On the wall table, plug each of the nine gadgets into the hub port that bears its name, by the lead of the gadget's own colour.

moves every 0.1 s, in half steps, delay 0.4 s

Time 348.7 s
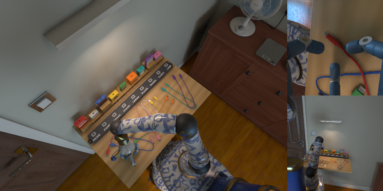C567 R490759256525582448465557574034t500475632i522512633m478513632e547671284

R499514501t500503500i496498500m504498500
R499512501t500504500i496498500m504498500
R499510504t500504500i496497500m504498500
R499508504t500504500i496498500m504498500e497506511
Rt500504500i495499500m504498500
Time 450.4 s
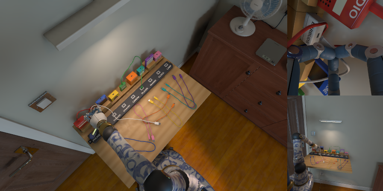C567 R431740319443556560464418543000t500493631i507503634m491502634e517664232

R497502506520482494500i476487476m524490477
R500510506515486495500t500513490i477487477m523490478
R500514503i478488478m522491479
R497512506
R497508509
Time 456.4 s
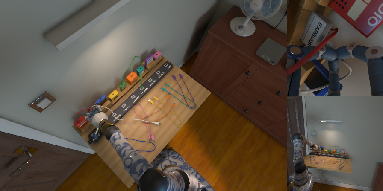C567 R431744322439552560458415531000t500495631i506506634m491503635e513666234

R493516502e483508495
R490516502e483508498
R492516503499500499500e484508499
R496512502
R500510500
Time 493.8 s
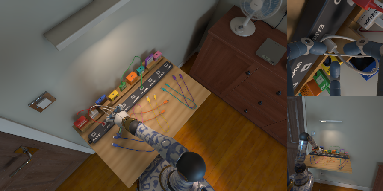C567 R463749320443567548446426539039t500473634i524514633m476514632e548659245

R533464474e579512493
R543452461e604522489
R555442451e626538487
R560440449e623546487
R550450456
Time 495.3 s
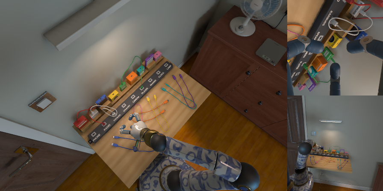C567 R485725300443567547446426540040t500472633i525514633m476514633e596672239

B492465500
B491459500
B490455501
B490454501
B490456500
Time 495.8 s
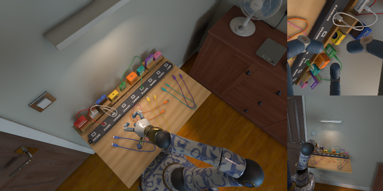C567 R492725304443567547446426540040t500472633i525514633m476514633e600672242

B491460500
B493467500
B495475500
R499500499501500499500 B497485500
R499500499
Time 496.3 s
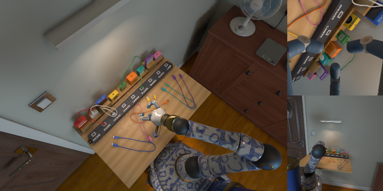C567 R513725319443567547446426540040t500472633i525514633m476514633e623672258

hold
hold
hold
hold
hold
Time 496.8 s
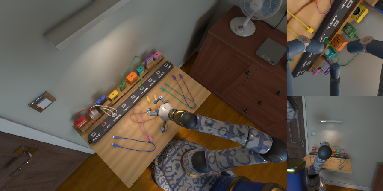C567 R519726323443567547446426539040t500472633i525514633m476514633e629672262

R484494488507490493500
R468490472517478483500e486496529
R452500460531458471500e477494547
R445514456540442461500
R444522454546434455500
R447524457549432455500
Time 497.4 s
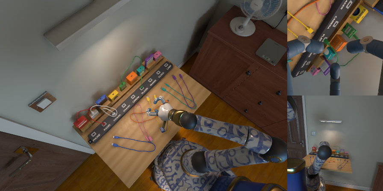C567 R517725322443567547441426534040t500472633i525514633m476514633e628672264

R452522460549430455500
R457524464547428457500e451488528
R457524464546426458500e451488522
R458526466546426458500
R458526466547426459500
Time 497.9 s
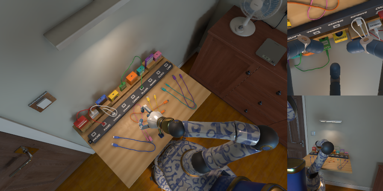C567 R503729310444571543417454469040t500472633i525514633m476514633e616668275

R460526467546424461500
R460528467546424461500e445490508
R460530467546424464500e442488500
R458532466545422465500e441490498
R460536467545422465500
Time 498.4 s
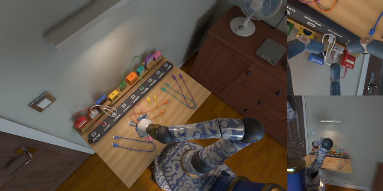C567 R492736301446576538451508413040t500472633i525514633m476514633e602665281

R458540466545422465500
R457542464542422468500e433492480
R461546468538430472500
R468546472532440478500
R478542479521458484500
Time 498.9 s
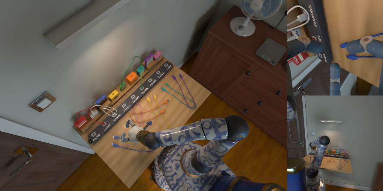C567 R481745292448579532525550417040t500472633i525514633m476514633e585662280

R487536488511476491500
R494522494
hold
hold
R500500500500500500500
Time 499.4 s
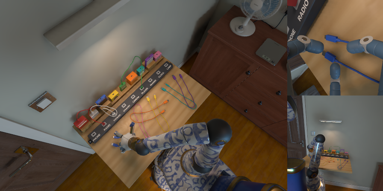C567 R472756285450582528570557458040t500472633i525514633m476514633e572662278

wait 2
R499496507499486499500
R499492516499470499500
R499494518500456500500
R500496514500448503500
R499500513500456503500
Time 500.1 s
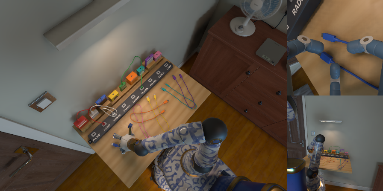C567 R472758285450582527572557461040t500472633i525514633m476514633e571663280

R500504514500470503500
hold
hold
R500500500500500500500
hold
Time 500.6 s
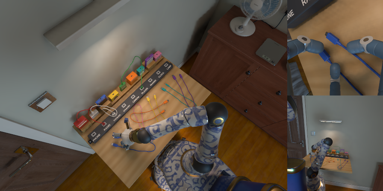C567 R472758288443582507581557490040t500472633i525514633m476514633e580673302

hold
R482506502500498500500t500503500i497499500m503498500
R469512503499496499500t500505500i495498500m505497500
R472516503
R490516502t500504500i496497500m505497500
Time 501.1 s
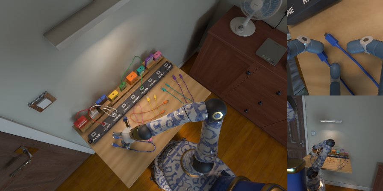C567 R472758289443582505582557493040t500472633i525514633m476514633e580674303

R500516500t500503500i496497500m505497500
R500516500t500503500i496497500m505497500
R501514501t500503500i495497500m505497500
R503512500t500504500i495498500m505497500
R504510498t500504500i495498500m505497500
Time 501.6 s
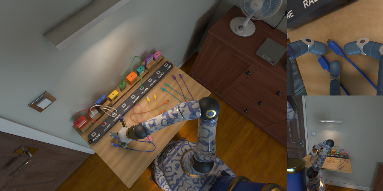C567 R467762289443582503582557494027t500478633i519511633m482510633e574677305

R504508498t500505500i495498500m505497500
R501508499t500505499i495499500m505498499
R503508500t500505499i495500500m505498499
R503508500t500505500i495500501m505499500
R503508500t500505500i495501500m505499500
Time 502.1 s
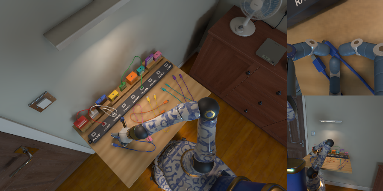C567 R468765289443582504582557495015t500483633i514506632m488506633e573676305

R501508499t500503498i494501497m505499497
hold
hold
R501506499
R501498499
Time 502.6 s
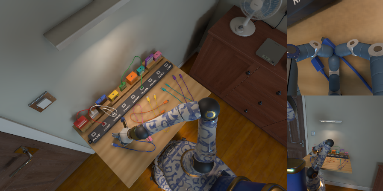C567 R468765289443582504582557495006t500487633i511502633m492503634e574676304

R501486499
R500472500i494501497m506499496
R499462501t500503499i494498497m507498496
R500456500i493497496m507498495
R500456500t500503499i492497496m508497495
R501472501t500503499i491497495m509497494
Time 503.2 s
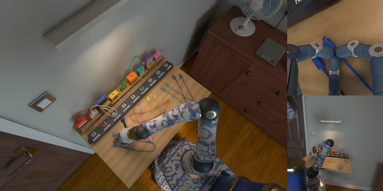C567 R468762289443582504582557494003t500490631i510504632m492503633e575676304

R500490500t500504498i491496494m510496493
Ri490496493m511496492
Rt500505497i489495492m512495491
R503496500i488495492
R517480488490508499500t500506497i488494491m513494490
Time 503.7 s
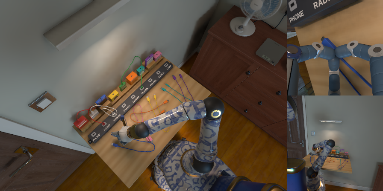C567 R469754289443582503582557494001t500492631i509504632m492502633e579676305

R535462478476518493500t500506496i487494490m514494489
R557450466456534488500
R571442460439550486500t500508495i485493488m516493487
R574434463432562484500
R567430476429568485500i484492487m517492486
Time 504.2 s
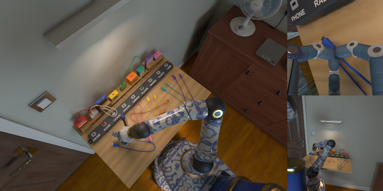C567 R472750287445583501582555485001t500492631i509504633m492502633e583676305

R545428502429572487500t500509494i483492486m518492485
R520426528429576490500
R491436550432580493500t500510493i482491484m519491483
R472450561435584496500
R459462566441586498500t500511492i481490483m520490482e498470459
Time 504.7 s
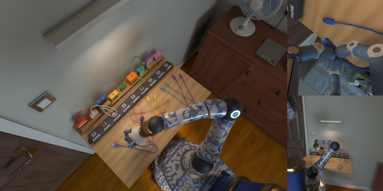C567 R489733280448583481559518421001t500493631i509504633m492503633e602679305

R453468566443588501500e489460448
R449474565446590504500t500512491i480490481m521489480e477454437
R448480566449590507500e466450426
R446482565455592509500i479489480m523489479
R445484563458590509500t500513490i478489479m523488478
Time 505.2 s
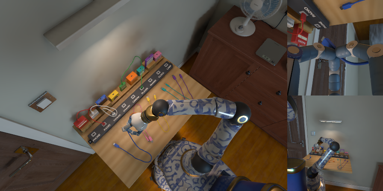C567 R481720295433572481488465407000t500493631i509503633m492503633e604673297

R453490552468574511500
R460494542476558508500t500514489i477488477m524488476
R467496535482548507500t500515488i476488476m525487475
R467498532483544506500
R470496532486542506500t500516487i475487474m526487473e447496471
